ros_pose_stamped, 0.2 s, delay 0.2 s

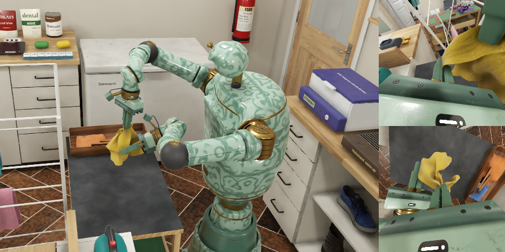R 475 -58 284, 9 0 -100, 51 -86 5, 3. L 496 14 214, 92 0 -39, -18 -88 -43, 2. Base. Camera 712 1371 1132, -28 -82 -50, -96 28 8
right_pose: {position: {x: 0.4753, y: -0.0585, z: 0.2842}, orientation: {x: 0.963, y: 0.266, z: 0.043, w: 0.013}}
right_gripper: {position: 0.0030}
left_pose: {position: {x: 0.4964, y: 0.0143, z: 0.2140}, orientation: {x: -0.808, y: 0.201, z: -0.537, w: 0.134}}
left_gripper: {position: 0.0018}
base: {forward: 0.0000, left: 0.0000, turn_left: 0.000}

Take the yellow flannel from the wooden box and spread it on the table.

right_gripper: {position: 0.0042}
left_pose: {position: {x: 0.4971, y: 0.0147, z: 0.2168}, orientation: {x: -0.808, y: 0.201, z: -0.538, w: 0.134}}
left_gripper: {position: 0.0000}
base: {forward: -0.0001, left: 0.0000, turn_left: 0.000}
